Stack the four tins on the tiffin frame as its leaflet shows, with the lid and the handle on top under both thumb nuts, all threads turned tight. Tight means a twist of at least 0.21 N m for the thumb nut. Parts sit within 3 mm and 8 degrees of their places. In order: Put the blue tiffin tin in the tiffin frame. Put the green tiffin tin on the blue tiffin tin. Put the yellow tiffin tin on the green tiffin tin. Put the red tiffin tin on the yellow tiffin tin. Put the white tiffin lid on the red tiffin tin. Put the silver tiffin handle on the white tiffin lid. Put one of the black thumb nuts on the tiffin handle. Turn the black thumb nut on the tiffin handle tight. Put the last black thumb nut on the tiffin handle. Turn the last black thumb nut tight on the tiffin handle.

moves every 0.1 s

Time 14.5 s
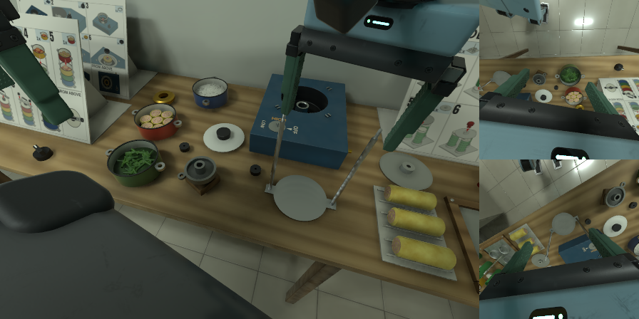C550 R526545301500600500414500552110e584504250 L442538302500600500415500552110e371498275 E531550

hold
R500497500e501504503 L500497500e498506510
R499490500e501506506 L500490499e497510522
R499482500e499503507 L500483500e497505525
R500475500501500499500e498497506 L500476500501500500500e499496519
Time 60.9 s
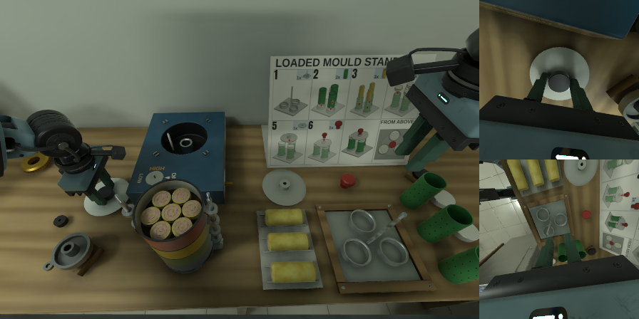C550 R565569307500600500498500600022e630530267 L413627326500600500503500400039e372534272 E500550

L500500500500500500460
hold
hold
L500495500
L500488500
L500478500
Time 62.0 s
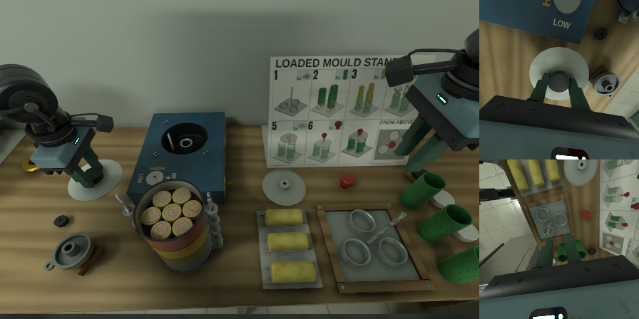C550 R565569307500600500498500600022e630530267 L419602323500600501503501400038e370526267 E500550

L532453483e505479498
L534452481
L535452481
L536452481
L537455480
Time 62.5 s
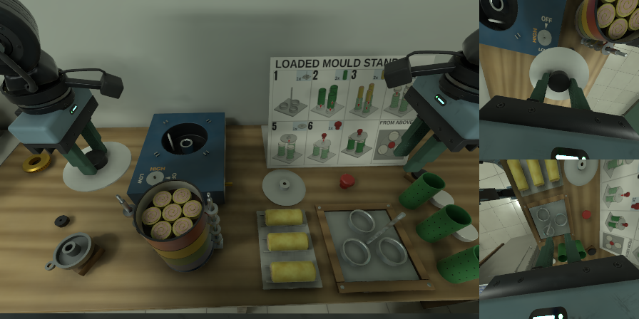C550 R565570307500600499498501600022e630530267 L437576312499600500502500400038e375512267 E500550

L540461478e518476505
L544472476e522478509
L548482474e528478512
L549491474e531479513
L546498475e532481513
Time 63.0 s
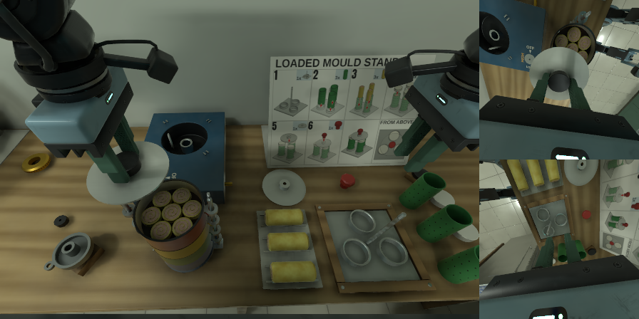C550 R565569307500600499498501600022e630530267 L461565298499600500502500400038e388499272 E500550

L535500481e526487511
L523500488e516496509
L511501495500499499500e507501506
L504500499
L501500500
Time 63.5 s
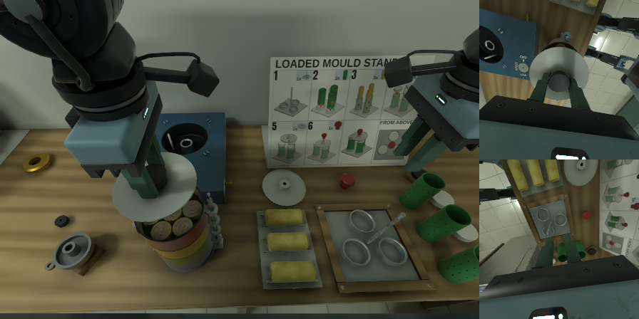C550 R565570307500600500498500600022e630530267 L470565294500600500503500400038e397496276 E500550

hold
hold
L500503500
L500507500
L500514500e499510507
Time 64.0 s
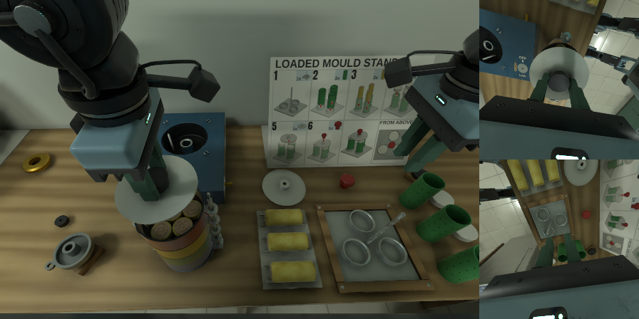C550 R565570307500600500498500600022e630530267 L470568294500600500503500400038e397497276 E500550

L500520500501501500500e499515511
L500525500e499517512
L501527501e500517512
L500525500e500517511
L500518500e499514508
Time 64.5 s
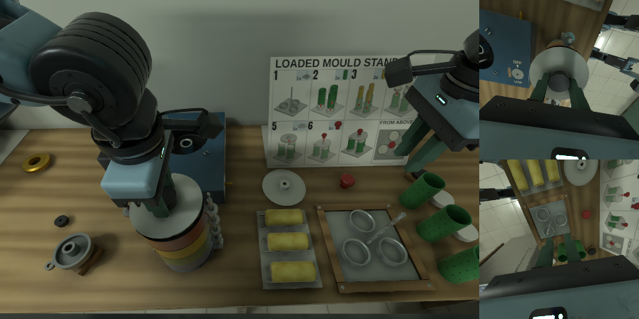C550 R565570307500600500498500600022e630530267 L470580294500600500502500400038e397506283 E500550

L500512500e499511506
L500507500
L500502500
hold
hold
L500502500501500500522
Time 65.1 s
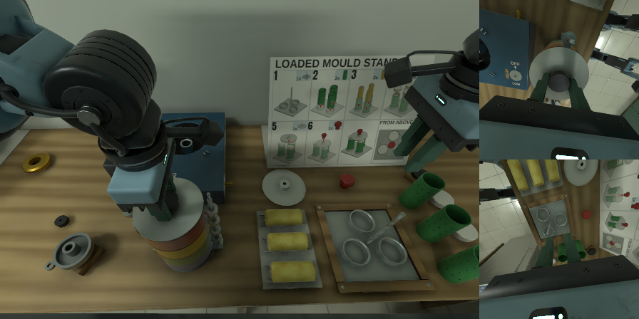C550 R565570307500600500498500600022e630530267 L470583294500600500502500400038e396509284 E500550

hold
hold
hold
hold
hold
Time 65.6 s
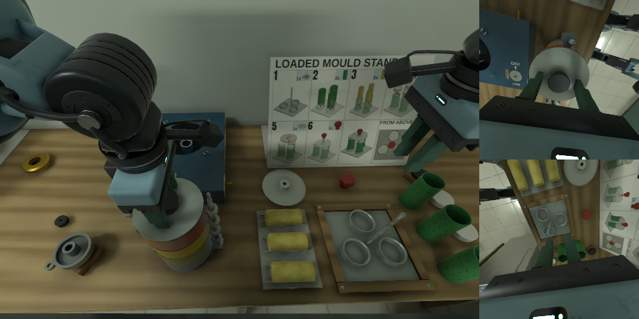C550 R565570307500600500498500600022e630530267 L470583294500600501502501400060e396509284 E500550

L500495500
L499490500
L495484502
L488479504
L475478508499500500500
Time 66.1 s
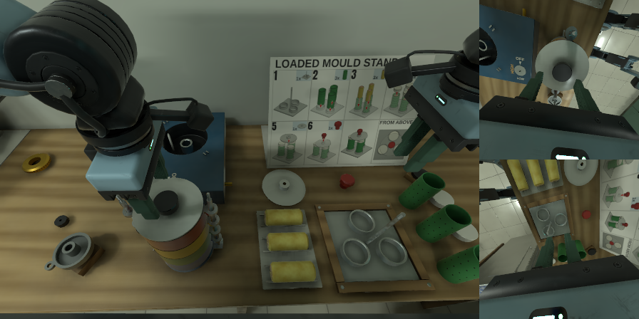C550 R565570307500600500498500600022e629530267 L467576295500600501502501400060e393506281 E500550

L463480512e469507479
L454485516e462513475
L449490518e464516474
L449495518
L454498516499500500500
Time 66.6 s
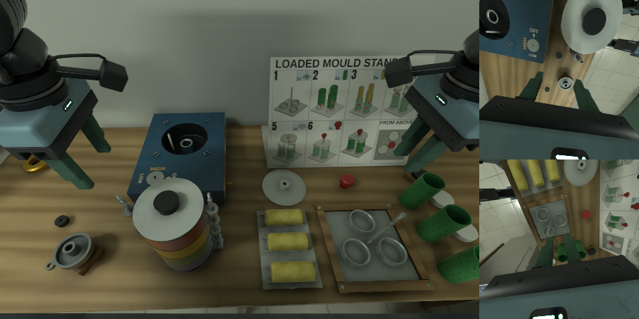C550 R565570307500600500498500600022e630530267 L441570304500600500502500400060e375513268 E500550

L465500512
L477501508
L490500504
hold
L500500500
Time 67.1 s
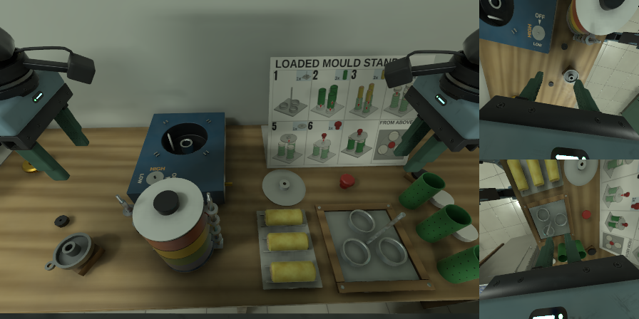C550 R565570307500600500498500600022e630530267 L433570307500600500502500400060e370516262 E500550

hold
hold
B500498501
B500494503
B499489506
B499485508
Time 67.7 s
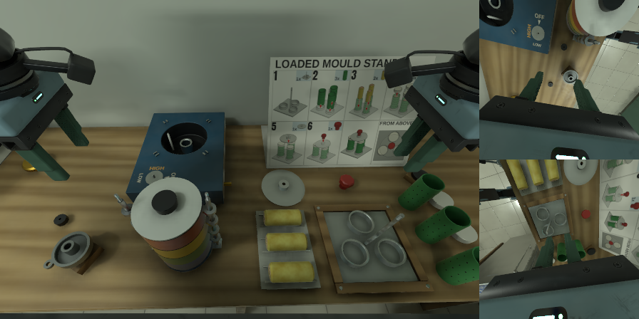C550 R565570307501600500498500600022e631530268 L433570307500600500502500400060e371516262 E500550

B499481510
B499477512
B499474514
B498471515
B498468516
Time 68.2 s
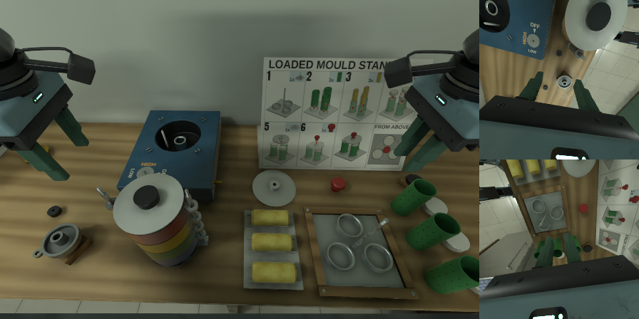C550 R565570307501600499498501600022e630530267 L433570307500600500502500400060e370516262 E500550

B498466518
B499465519
B499463519
B498462520
B498462520
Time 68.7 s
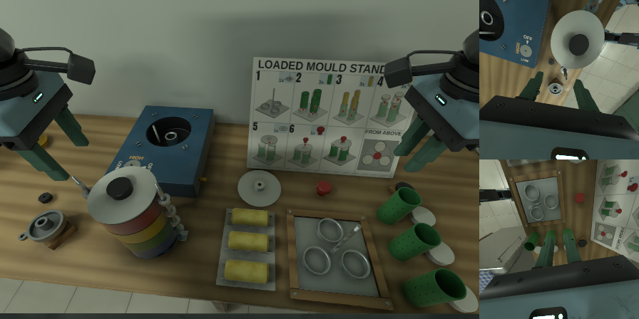C550 R565570307501600499498501600022e630530267 L433570307500600500502500400060e370516262 E500550

B498463520
B499464519
B499465519
B498466518
B498468517
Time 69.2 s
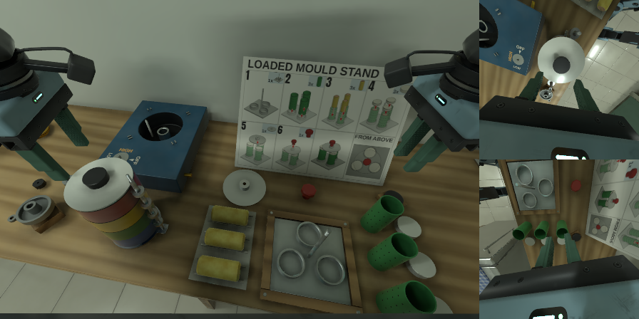C550 R565570307500600499498501600022e630530267 L433570307500600500502500400060e370516262 E500550

B499471515
B499475513
B499478511
B499482510
B499486508
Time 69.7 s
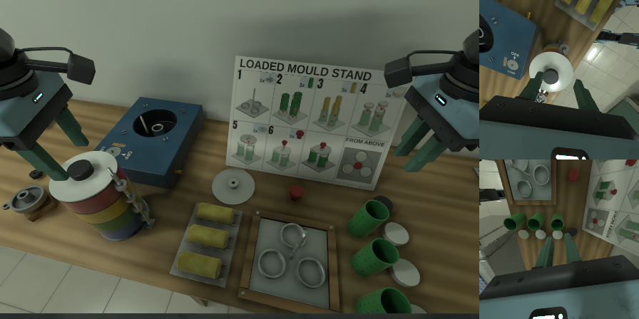C550 R565570307500600500498500600022e629530267 L433570307500600500502500400060e370516262 E500550

B499490505
B500494503
hold
hold
hold
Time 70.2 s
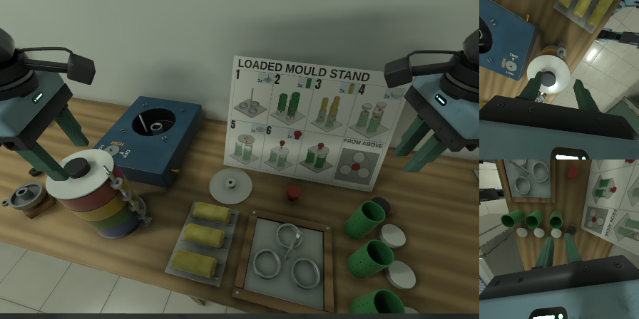C550 R565570307500600500498501600022e630530267 L433570307500600500502500400060e370516262 E500550

hold
hold
hold
hold
R508501502500504500500
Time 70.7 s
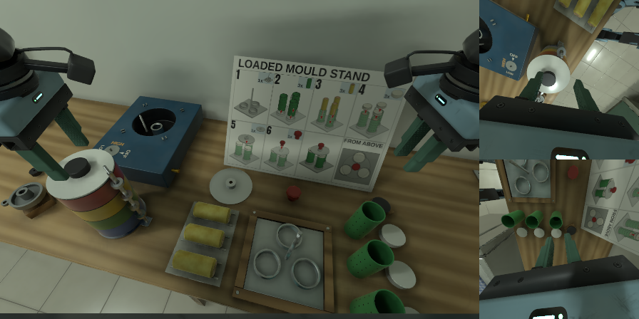C550 R565570307500600500498500600022e630530267 L433570307500600500502500400060e370516262 E500550

R519503504500510500522
R535506506500517500500
R547508509500523500500
R555510510500527500500
R559511511500530500500
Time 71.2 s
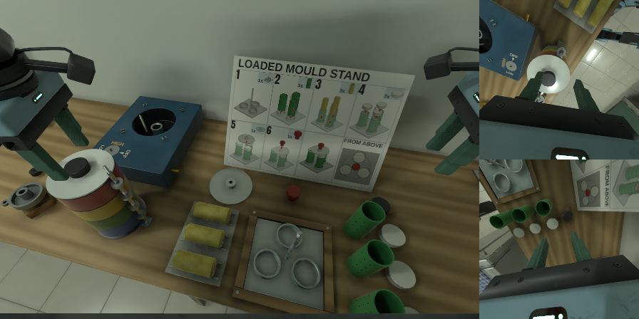C550 R585573311500600499532501595044e637535256 L433570307500600500502500400060e370516262 E500550

R561510512500531499500
R561510512500530499500e510505479
R560511512500530499500e507503483
R560510512501530499500e504503488
R560510512501530499500
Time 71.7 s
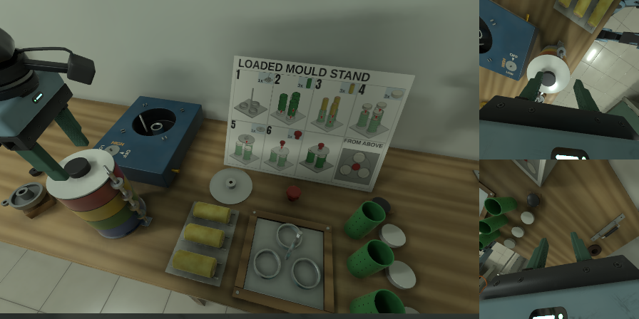C550 R618579318500600499578501562044e641538246 L433570307500600500502500400060e370516262 E500550

R561510512500530499500
R561510512500530499500
R560510513501530499500
R559511513501530499500
R557511512500529499500
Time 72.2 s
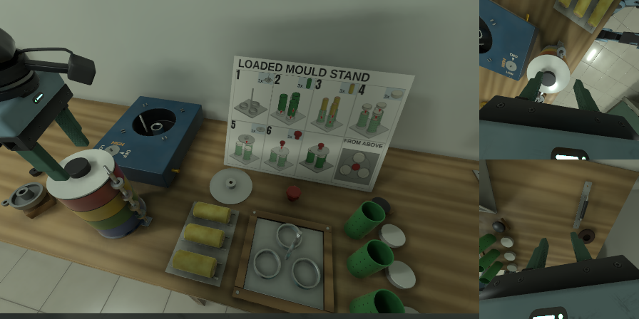C550 R651585325499600499600501509044e640540249 L433570307500600500502500400060e370516262 E500550

R549516511500525499500
R538522509501519499500
R523530506501511499500
R510536504501505499500e497508508
R503538503
